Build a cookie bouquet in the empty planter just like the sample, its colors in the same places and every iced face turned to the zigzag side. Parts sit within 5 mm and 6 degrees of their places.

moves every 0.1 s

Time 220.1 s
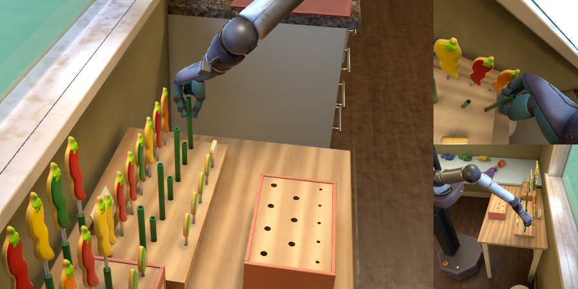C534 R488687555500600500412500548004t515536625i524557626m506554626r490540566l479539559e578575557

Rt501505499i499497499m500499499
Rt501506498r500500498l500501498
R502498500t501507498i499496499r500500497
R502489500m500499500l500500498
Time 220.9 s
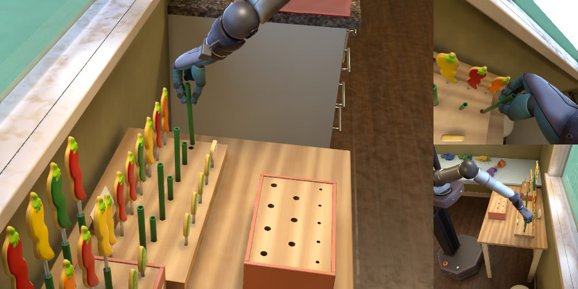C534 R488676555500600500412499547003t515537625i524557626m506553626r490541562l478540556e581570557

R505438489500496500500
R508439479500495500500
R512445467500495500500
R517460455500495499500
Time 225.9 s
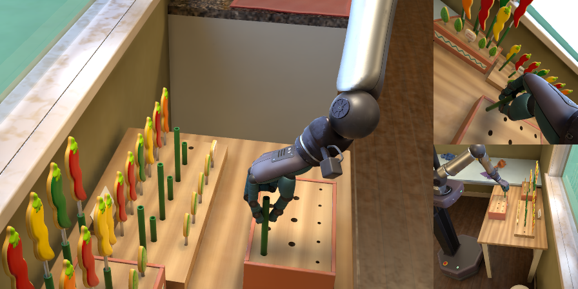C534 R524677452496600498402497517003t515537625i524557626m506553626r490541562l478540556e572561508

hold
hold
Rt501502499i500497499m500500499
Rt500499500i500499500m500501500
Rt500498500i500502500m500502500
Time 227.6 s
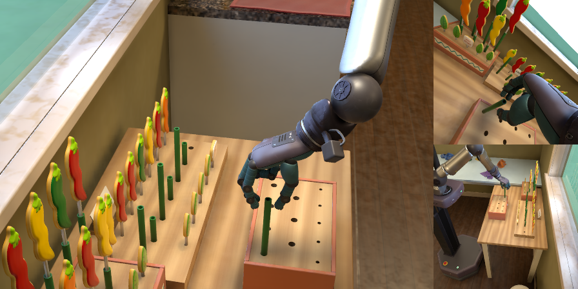C534 R524667452496600498402496518025t514527625i523567625m506567625r491540566l479539560e575556510

R500435505500502500500e530464517
R495434514500503500500e531466522
R490440526500504499500
R483457539500505499500
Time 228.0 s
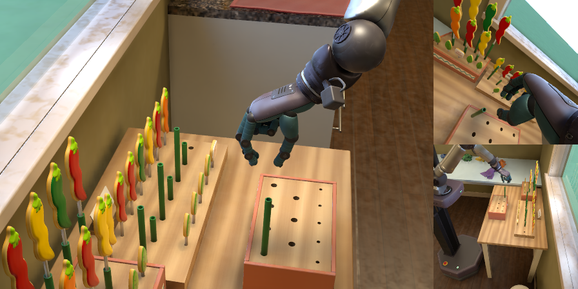C534 R523649456496600498402496520025t514527625i523567625m506567625r491540566l479539560e585544516

R477482551500505499500
R474504557500505499500
R472519561501505499500
R472525562501505500500
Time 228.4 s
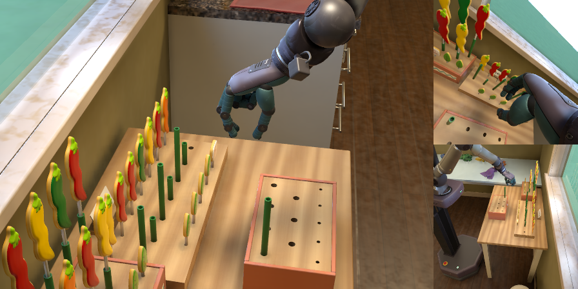C534 R515647472497600498403498526025t514527625i523567625m506567625r491540566l479539560e588543525

R472528563501506500500
R472528563500506500500
R472528562500506500500
R472528562500505500500
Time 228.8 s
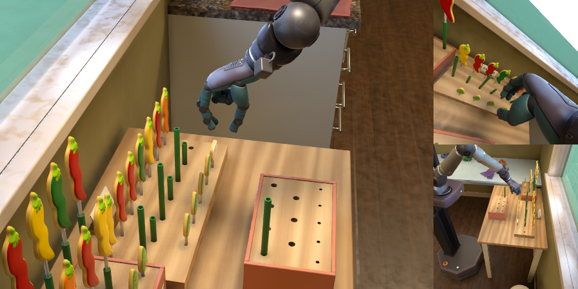C534 R504657495498600499405498532025t514527625i523567625m506567625r491540566l479539560e585548532

R472528562500505500500
R472528562500505499500
R473528562500505499500
R473529562501505500500
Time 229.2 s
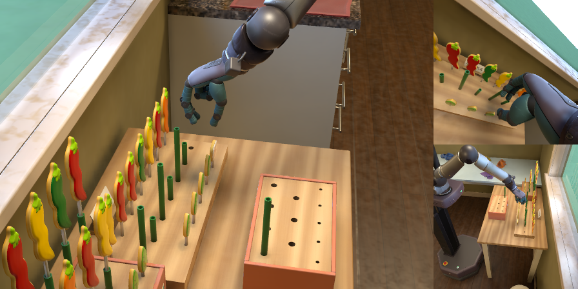C534 R495666515499600499407500537025t514527625i523567625m506567625r491540566l479539560e581555540

R473530561501505500500
R474534558501506500500
R476541553500506500500
R481546543500505500500
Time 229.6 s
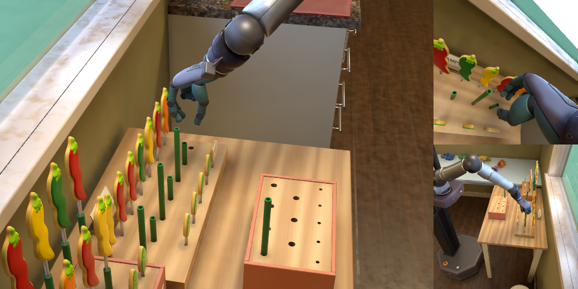C534 R488676531500600499409500542025t514527625i523567625m506567625r491540566l479539560e577566546

R487547530500504500500
R493541518501503500500
R497531508501503500500
R500520503
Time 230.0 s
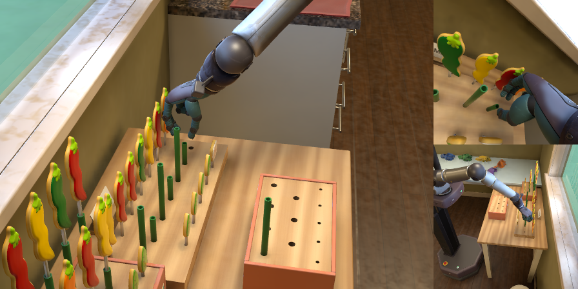C534 R484691539500600500411500546025t514527625i523567625m506567625r491540566l479539560e572577548

R501511501
hold
hold
hold
hold
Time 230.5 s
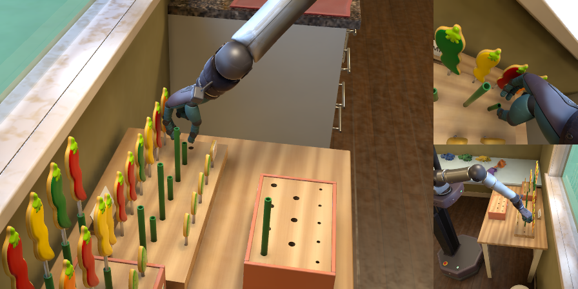C534 R484693539500600500412500547025t514527625i523567625m506567625r491540566l479539560e571579547

R502507501
R502515501
R503523501
R502525500
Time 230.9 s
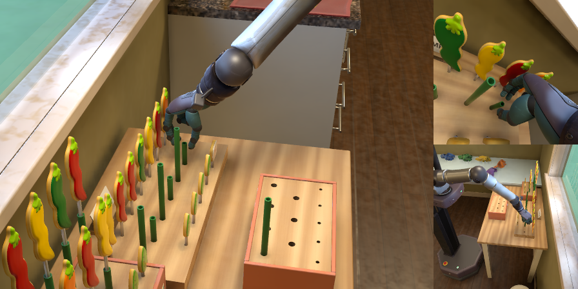C534 R485698539500600500412500547025t514527625i523567625m506567625r491540566l479539560e570582547

R502521500e496518502
R501514501
R502508501
hold
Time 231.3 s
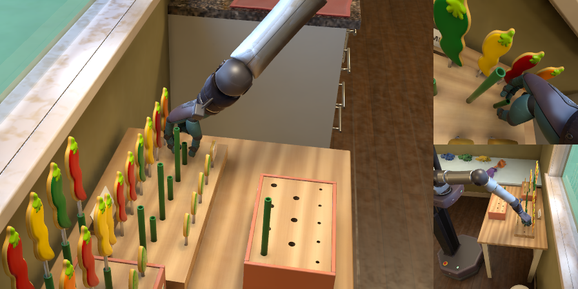C534 R485703539500600500412500547025t514527625i523567625m506567625r491540566l479539560e569587547

hold
R501499500
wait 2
Rt501506500i500495500m500495500
hold
Rt500506500i500495500m500495500
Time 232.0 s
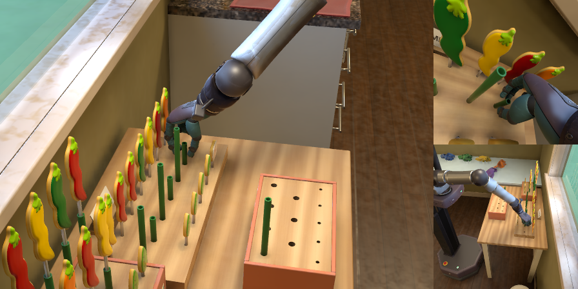C534 R485703539500600500412500547020t515530625i523564625m506564625r491540566l479539560e569587547

Rt500506500i500495500m500495500
Rt500505500i500495500m500495500
Rt500502500i500495500m500495500
Rt500500499i500494500m500495500
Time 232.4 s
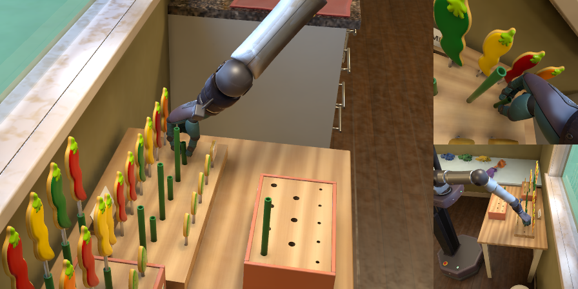C534 R485703539500600500412500547008t515535625i524557626m506557625r491540566l479539560e569587547

Ri500494500m500495500
Ri500499499m500495499
Rt501507499i499498499m500499499l500500499
R502494500r499500498l500501498
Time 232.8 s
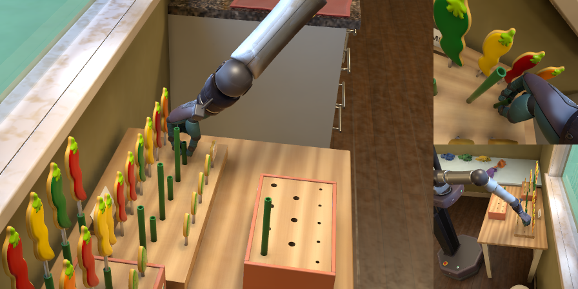C534 R485703539500600500412500547005t515533625i524554626m506552625r491540566l479539560e569587547

R502485500r500500497
R501471500t501504499l500500498
R501458500r500501498l500500498
R503448498500499500500
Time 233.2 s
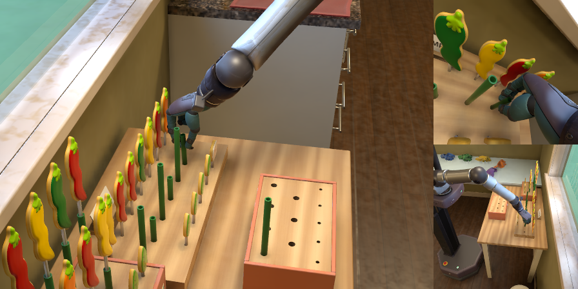C534 R485696539500600500412500547004t515536625i524556626m506554625r490540563l479539557e570582548

R505440495500497500500
R510438488499495500500
R516440479499494500500
R523452467500494500500
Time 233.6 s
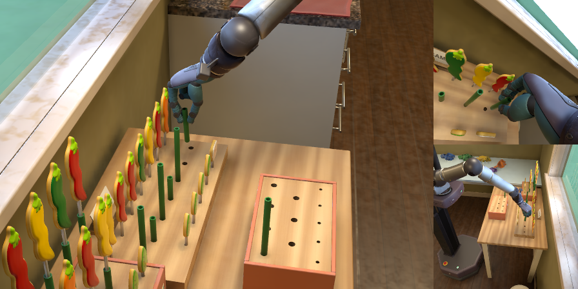C534 R487677536500600500410500543004t515536625i524556626m506554625r490541562l479540556e577568548

R529468457500494500500
R534484449500494500500
R536495445500494500500
R538501444500495499500
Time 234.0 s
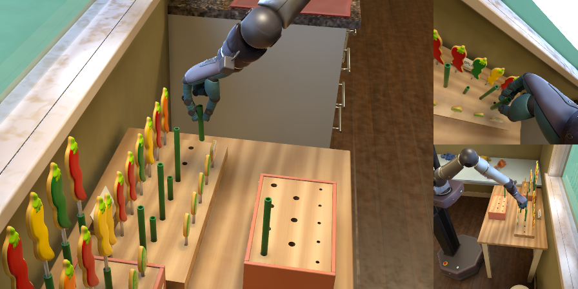C534 R496669521499600500407499537004t515536625i524556626m506554625r490541562l479540556e581558543

R538504444500495499500
R538506444500495500500e497494481
R538506443500494500500
R538506443500494500500
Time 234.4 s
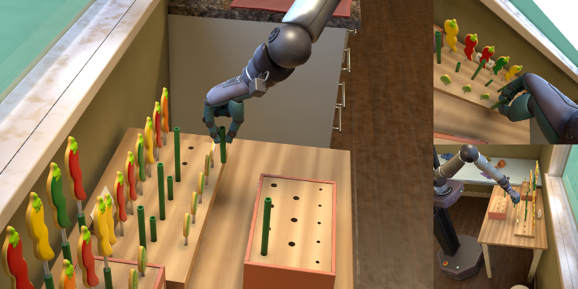C534 R507671502500600500405500532004t515536625i524556626m506554625r490541562l479540556e580555536

R538506444500494500500
R538505443499494500500
R538505443499494500500
R538505444500494500500
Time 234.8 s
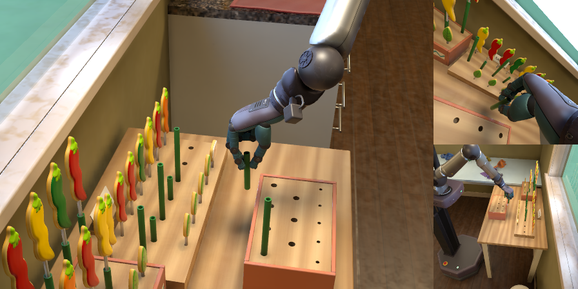C534 R517673486500600500404500526004t515536625i524556626m506554625r490541562l479540556e578555528

R538506444500494499500e489507471
R536506447500495499500e489509472
R532505454500496500500
R526503463500496500500
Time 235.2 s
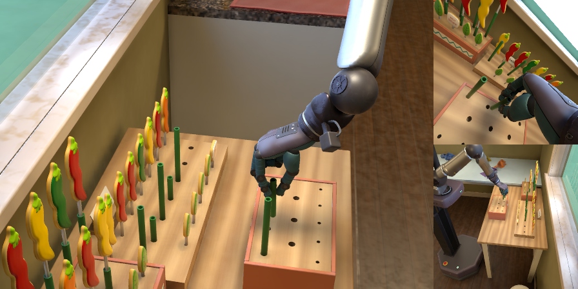C534 R530675466500600500402500520004t515536625i524556626m506554625r490541562l479540556e575557519

R519502474
R513501483
R507500491499499500500t500504499i499496498r500500499
hold
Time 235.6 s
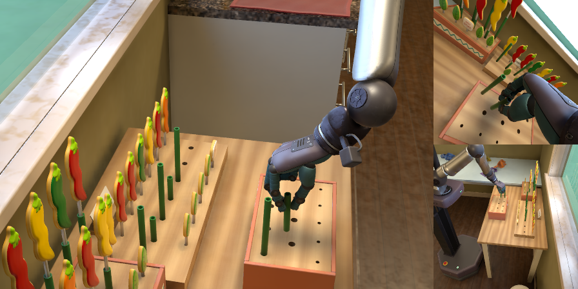C534 R534676459500600500402500518004t515536625i524556626m506554625r490541562l479540556e574558514

hold
hold
hold
R506504500
